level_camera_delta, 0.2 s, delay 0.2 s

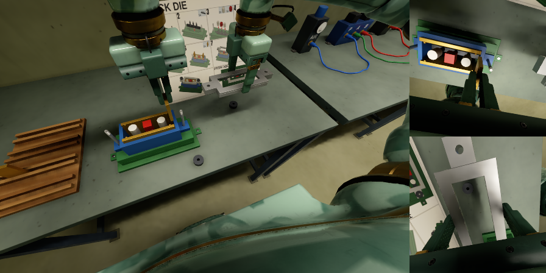R 99 251 357, 0 100 0, 35 0 -94, 80. L -92 219 245, 0 100 0, 94 0 35, 8. Base. Camera 398, 0 85 53, 100 0 0

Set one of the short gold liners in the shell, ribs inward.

R500497500500500500490 L501503496510500503493 B500500500
